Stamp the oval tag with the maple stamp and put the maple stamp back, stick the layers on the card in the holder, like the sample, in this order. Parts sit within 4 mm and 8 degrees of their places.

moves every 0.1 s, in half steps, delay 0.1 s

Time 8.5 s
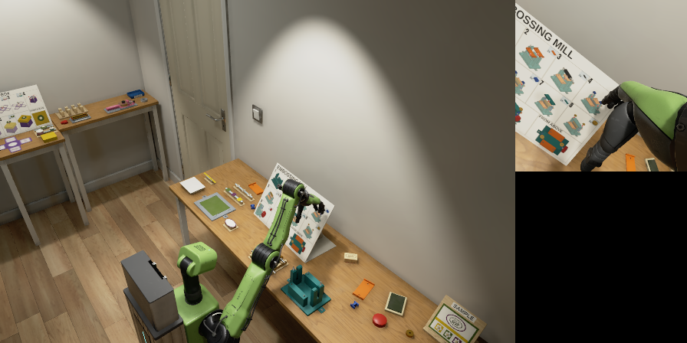C534 R548786585500600500579500562096t515488623i521606624m504606625r487607622e502793532

hold
R500498500
R500492500e500494500
R500486500e502488502
R500480500e502480502
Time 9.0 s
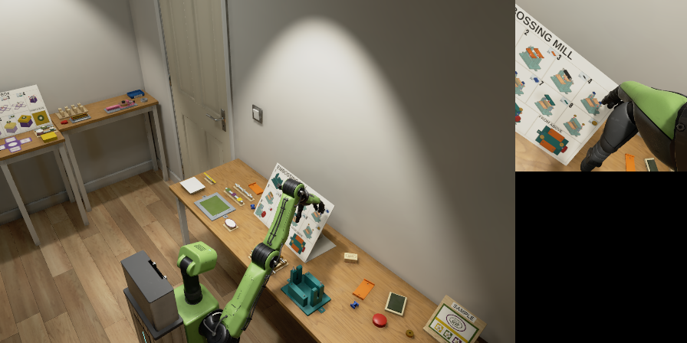C534 R547785585500600500579500562096t515488623i521606624m504606625r487607622e502793532

R500474500e500474500
R500466500e500466500
R500460500e498458498
R500454500e491448493
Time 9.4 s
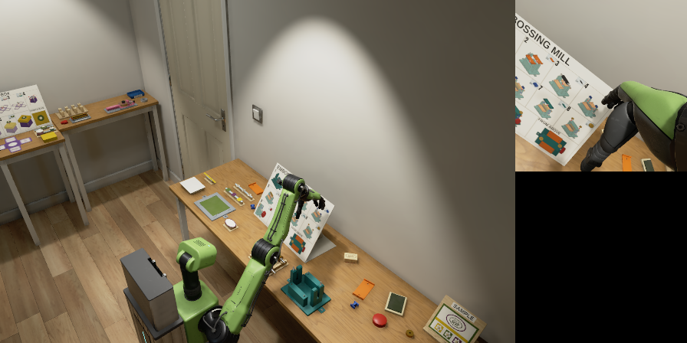C534 R548779584500600500579500562096t515488623i521606624m504606625r487607622e502787532

R500448500e486438488
R500446500e486438490
R500446502e491442493
R500450502e495450497
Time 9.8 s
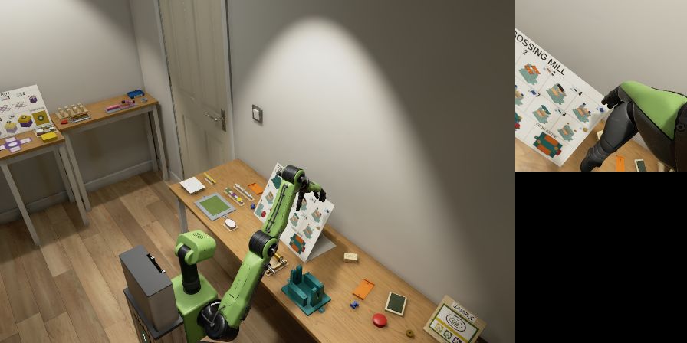C534 R547768584501600500579499561096t515488623i521606624m504606625r487607622e500775530

R500452502e498452498
R500454502e500456500
R500454502e502458502
R502452502e498454498
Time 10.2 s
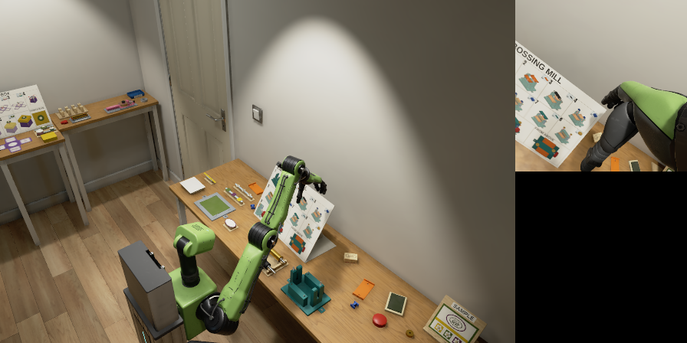C534 R547758584501600500579499561096t515488623i521606624m504606625r487607622e499765530

R502452502e498452498
R500450500e498452498
R500452500e500454500
R500452502e498454498
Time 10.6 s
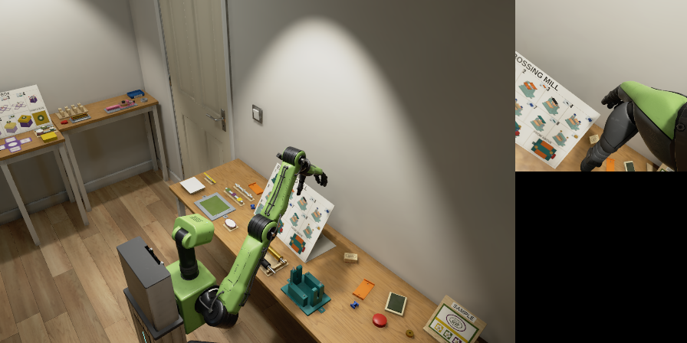C534 R547748584501600500579499561096t515488623i521606624m504606625r487607622e499755530

R500454502e502458502
R500452502e500456500
R500452502e498454498
R500450500e498452498
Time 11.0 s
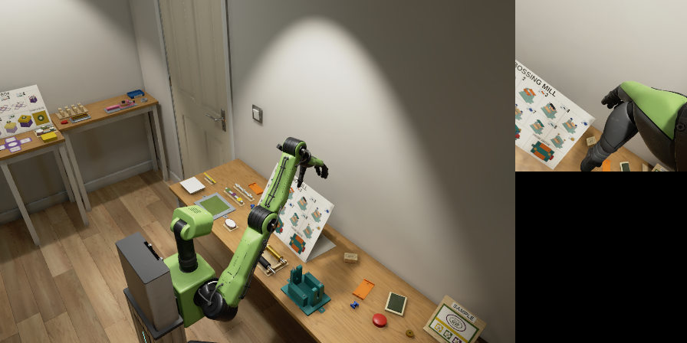C534 R548738585501600500579499561096t515488623i521606624m504606625r487607622e500745530

R500450500e498452498
R502454500e502456500
R502454502e502456500
R500454502e500454500
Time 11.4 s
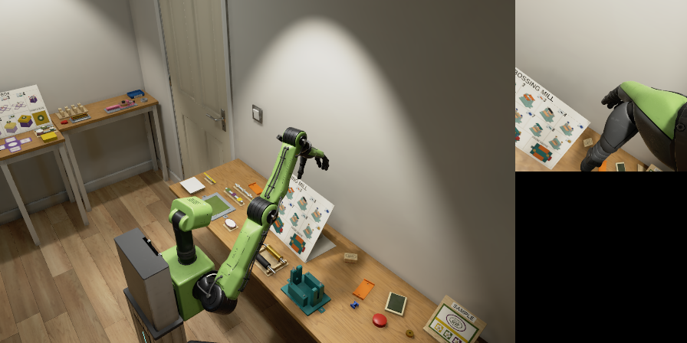C534 R548728584501600500579499561096t515488623i521606624m504606625r487607622e499735530

R500452500e498454498
R500452500e500454500
R500450500e497452496
R500452502e498452498
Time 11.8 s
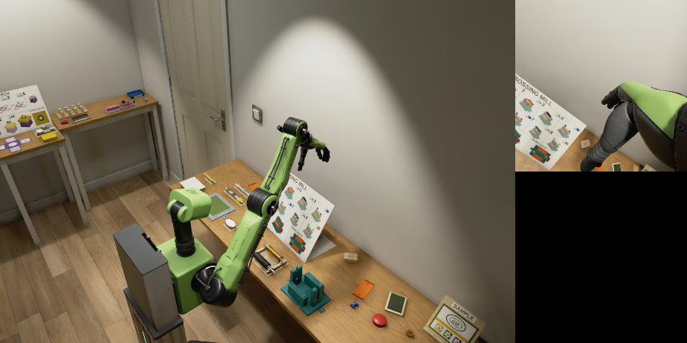C534 R548718584501600500579499561096t515488623i521606624m504606625r487607622e500725530

R500450502e498452498
R500454502e500456502
R500454500e502456502
R500452502e500454498
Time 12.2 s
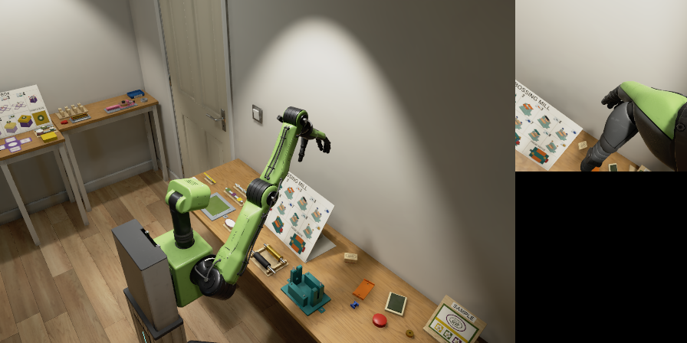C534 R547708584501600500579499561096t515488623i521606624m504606625r487607622e499715530

R500450500e498452498
R500450500e500454498
R500452500e500456500
R502454502e500456500
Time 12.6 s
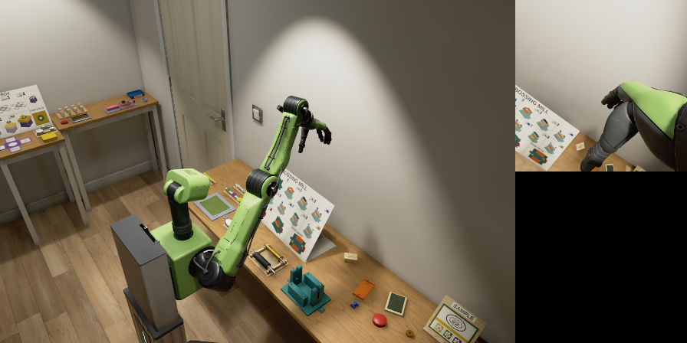C534 R547698584501600500579499561096t515488623i521606624m504606625r487607622e499705530

R502458502e505460503
R500462502e514472510
R500468500e516482512
R500476500e509484507
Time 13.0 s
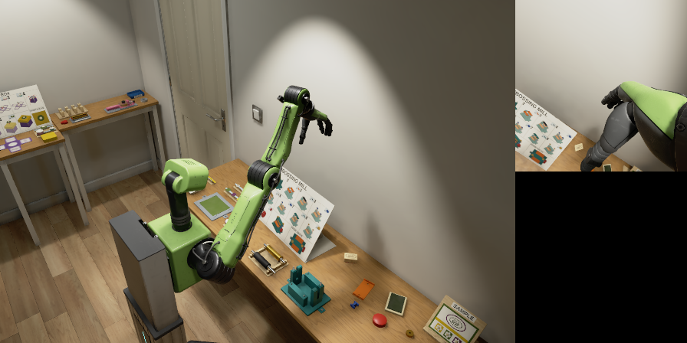C534 R548689585500600500579500562096t515488623i521606624m504606625r487607622e501697531

R500482500e502484502
R498488500e500488500
R498494500
hold
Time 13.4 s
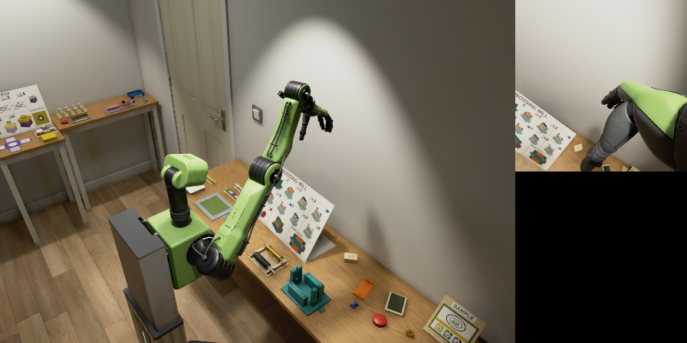C534 R548686585500600500579500562096t515488623i521606624m504606625r487607622e502694532

hold
hold
Ri499500500m500491500r500498500
Ri497500500m500470494r500475500
Ri495500500m501448474r501445484
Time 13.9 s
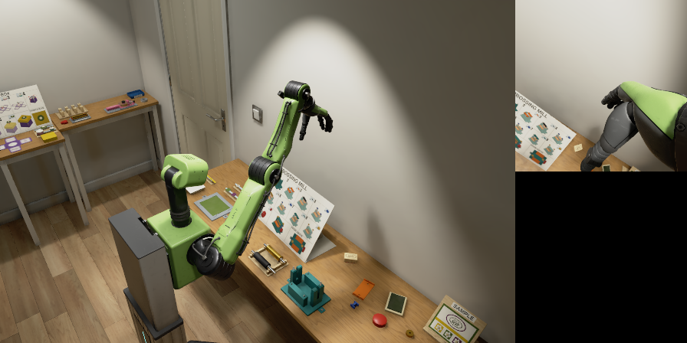C534 R548686585500600500579500562096t515488623i521606624m504604625r487606622e502693532

Ri495500500m502450454r502442458
Rm502471458r503464447
Rr501490466
Rr501499486
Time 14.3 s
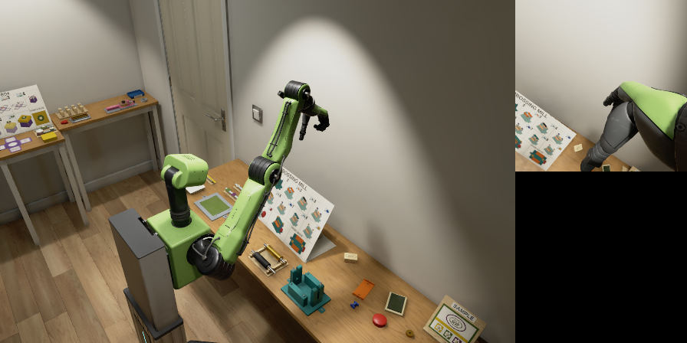C534 R548686585500600500579500562072t515488623i515605624m506545582r489541582e502693532

Rm500500498r500500495
hold
hold
R500492500e502494500
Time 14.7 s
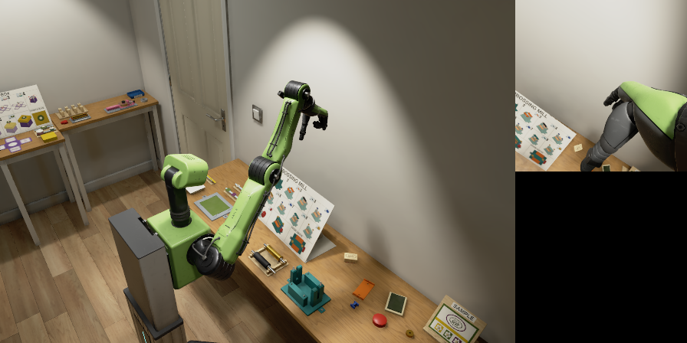C534 R548686585500600500579500562072t515488623i515605624m506543575r490541566e502693532

R500480500e502482500
R500466500e500468500
R500456500e493452495
R500446500e484434486
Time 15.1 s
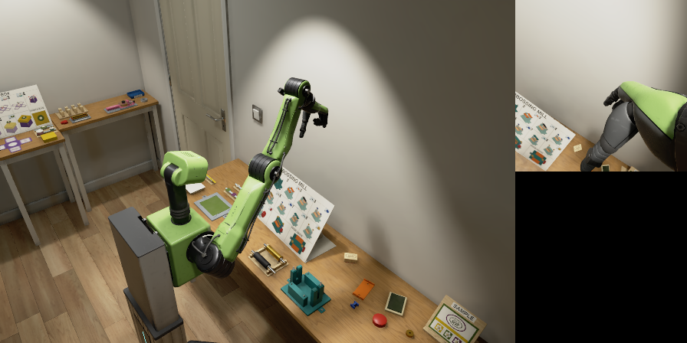C534 R548682585500600500579500562072t515488623i515605624m506543574r490541566e502690532

R500444500e484434488
R498446500e491444493
R500450502e495450497
R502452502e498454498
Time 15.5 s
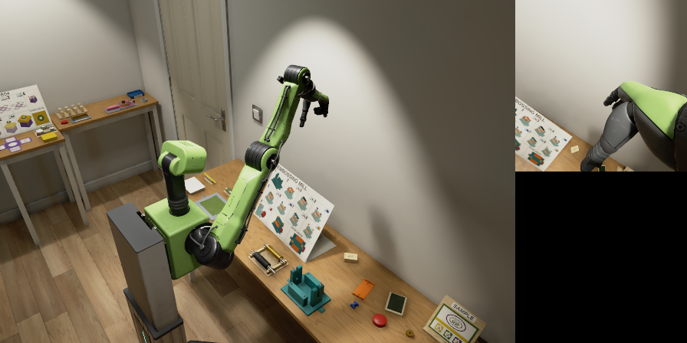C534 R547670584501600500579499561072t515488623i515605624m506543574r490541566e499676530

R502454502e502458502
R500452502e500454500
R500450502e498452498
R500450500e498452498
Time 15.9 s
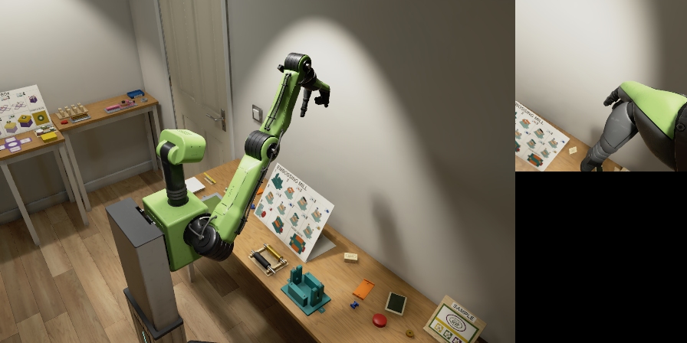C534 R548661584501600500579499561072t515488623i515605624m506543574r490541566e500666530

R500454500e500456500
R500454502e502456502
R502454502e500456500
R500456502e505462503
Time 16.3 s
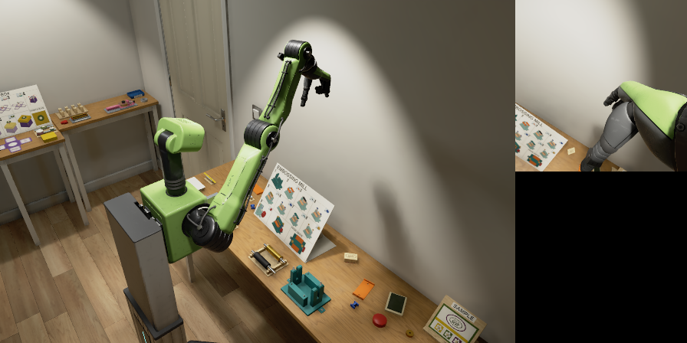C534 R547651584501600500579499561072t515488623i515605624m506543574r490541566e500657530

R500466500e519482515
R500478500e516492512
hold
hold
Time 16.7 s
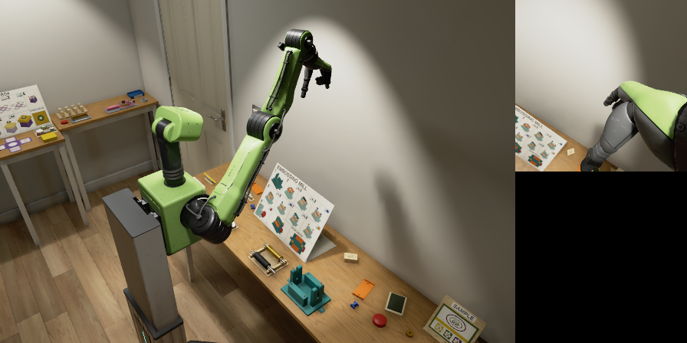C534 R547643585500600500579500562072t515488623i515605624m506543574r490541566e502651532

hold
hold
hold
hold
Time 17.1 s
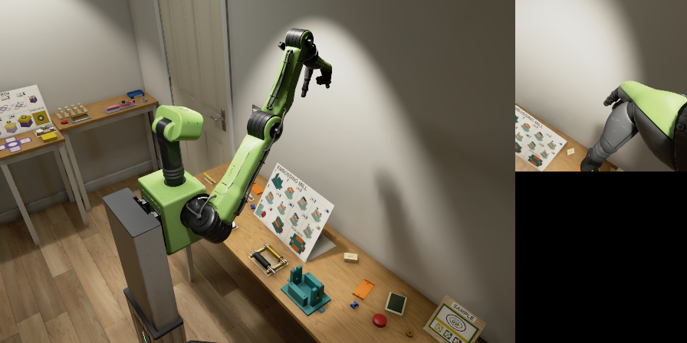C534 R547643584500600500579500562072t515488623i515605624m506543574r490541566e502651532

R514508502502504502500t500505502i500490502
R531518501507508505500t500512502
R550532498511514508500t500508501i500491501
R564544494512518510500t500505500i500496500
